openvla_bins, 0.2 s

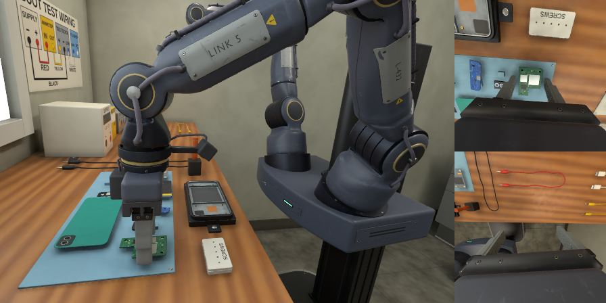R -123 -250 908, -7 96 27, -32 -28 90, 110. L -124 137 379, -7 96 26, 22 27 -94, 59. Camera 1085, 7 -96 -27

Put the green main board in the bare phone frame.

128 128 128 128 128 128 255 128 128 129 128 128 128 103
